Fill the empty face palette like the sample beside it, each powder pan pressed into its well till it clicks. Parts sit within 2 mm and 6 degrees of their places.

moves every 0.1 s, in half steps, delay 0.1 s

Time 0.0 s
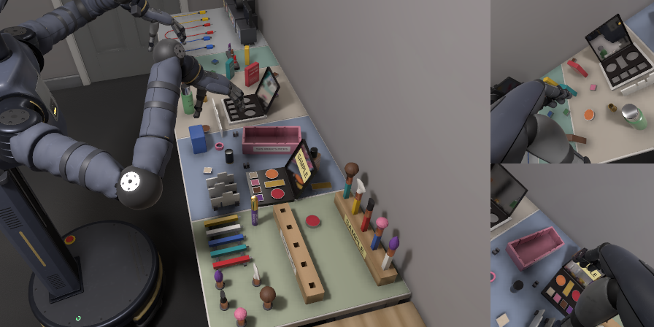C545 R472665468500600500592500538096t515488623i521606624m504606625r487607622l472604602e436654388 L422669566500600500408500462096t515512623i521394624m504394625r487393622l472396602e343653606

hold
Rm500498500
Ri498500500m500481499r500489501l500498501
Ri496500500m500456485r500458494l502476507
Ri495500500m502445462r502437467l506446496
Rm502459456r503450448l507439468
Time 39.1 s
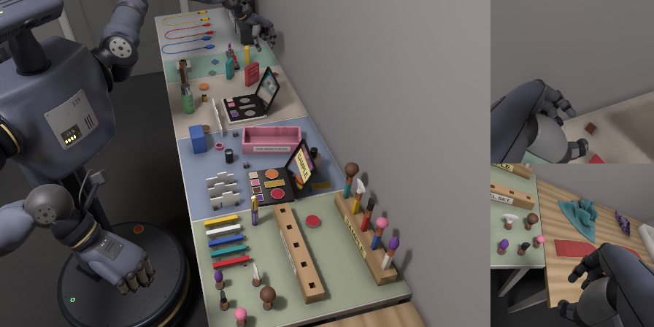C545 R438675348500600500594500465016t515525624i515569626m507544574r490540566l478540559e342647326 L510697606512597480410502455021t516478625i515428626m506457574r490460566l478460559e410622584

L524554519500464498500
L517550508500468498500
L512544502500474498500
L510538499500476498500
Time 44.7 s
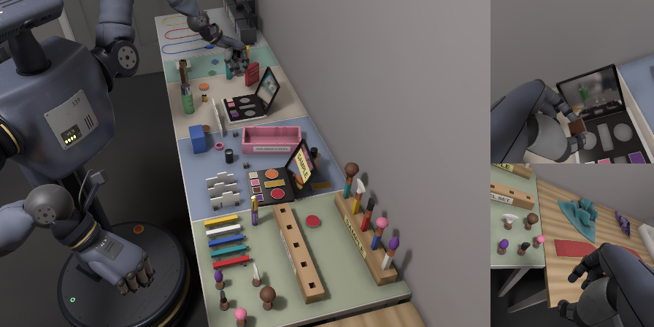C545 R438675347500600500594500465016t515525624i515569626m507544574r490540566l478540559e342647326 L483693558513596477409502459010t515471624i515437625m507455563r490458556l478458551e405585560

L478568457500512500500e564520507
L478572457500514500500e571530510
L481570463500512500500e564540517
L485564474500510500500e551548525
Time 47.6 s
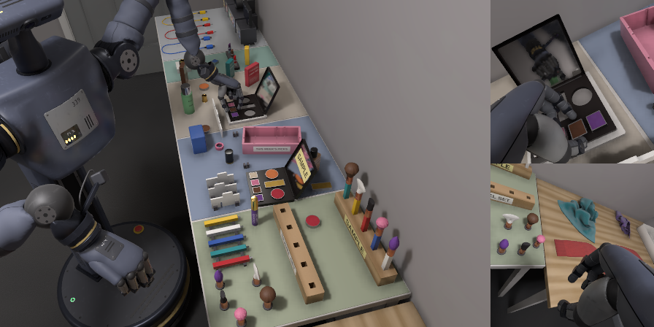C545 R438675347500600500594500465016t515525624i515569626m507544574r490540566l478540559e342647326 L476722546509596474403503475017t515475624i515432626m507456567r490460559l478460553e428603569

Lm500500502r500500503l500501503
L500500500m500500502r500500502l500500502
Lr500500502
L502488500500504500500t500503500i500496499m500500502r500500502l501500502
L504468499502512500500i500495499m499500502r500500502
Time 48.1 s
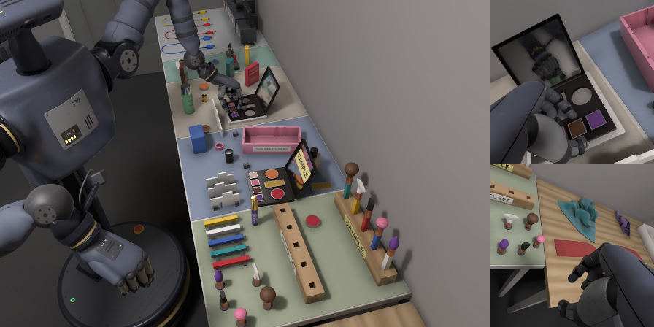C545 R438675348500600500594500465016t515525624i515569626m507544574r490540566l478540559e342647326 L477721546509596474403503477018t515476624i515431625m507456570r490460563l478460557e428602569

L509454495504522501500i500497500m499500502r500500502l500500502
L513450492506530501500m500500502r500500502l500500502
L517454492506534501500m500500502
L523458491506536501500
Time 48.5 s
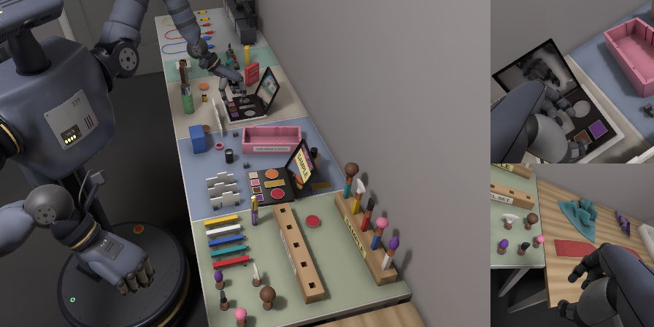C545 R438675347500600500594500465016t515525624i515569626m507544574r490540566l478540559e342647326 L479711544503597477400503497022t515478624i515427625m506456573r490460566l478461559e417597569

L528462490506536501500
L530464490506536499500m500500501e423580562
L532466486506536499500e448590555
L535468483504538499500e480578540
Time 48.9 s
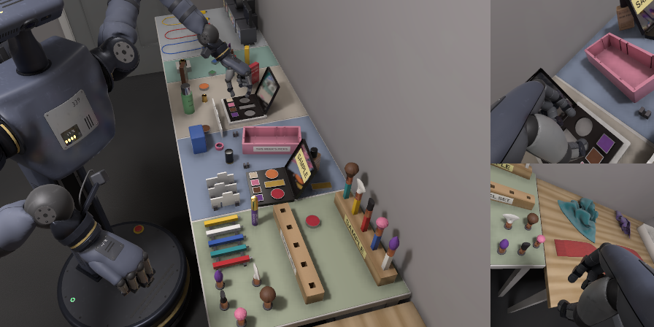C545 R438675348500600500594500465016t515525624i515569626m507544574r490540566l478540559e342647326 L484704542499598481402503521022t515478624i515427625m506456574r490460566l478461559e405606577

L537470479505538497500e504562527
L538474477506536497500e522552517
L536476475506536497500e535544511
L534476474505536497500
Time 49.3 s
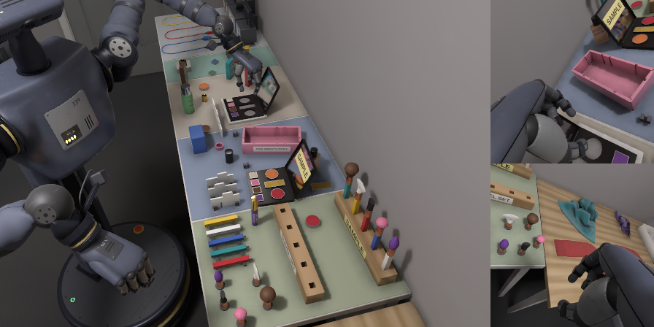C545 R438675347500600500594500465016t515525624i515569626m507544574r490540566l478540559e342647326 L493697537496599487414503551022t515478624i515427625m506456574r490460566l478461559e406623585

L532478470505536497500
L531482468505536497500
L531484464505536497500
L530486462503536494500
